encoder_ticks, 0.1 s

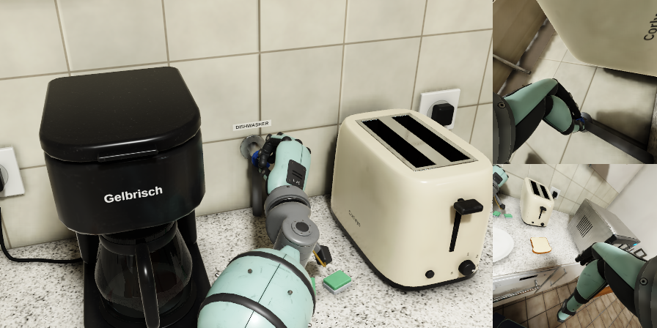R joints 134 12 -90 116 -84 88 -77, 379 57 1165, 0 0 -100, 100 0 0, 96, tips 15 -12 123, 21 106 124, 4 106 125, -13 107 122. L joints 50 46 -32 57 -54 -30 64, 757 640 1035, 53 80 -28, -64 17 -74, 6, tips 16 -26 126, 20 -47 119, 5 -48 118, -9 -32 88. Torso joints 366. Camera 74 291 1445, 76 44 -48, 49 -87 -2
3575,2189,1020,3363,1093,3053,1172,96,15,-12,123,21,106,124,4,106,125,-13,107,122,2620,2566,1684,2701,1429,1710,2777,6,16,-26,126,20,-47,119,5,-48,118,-9,-32,88,366

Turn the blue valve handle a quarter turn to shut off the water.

3574,2189,1019,3362,1093,3052,1171,96,15,-12,123,21,106,124,4,106,125,-13,107,122,2619,2566,1684,2714,1441,1703,2764,31,14,-26,123,21,-78,126,4,-76,127,-13,-69,121,366
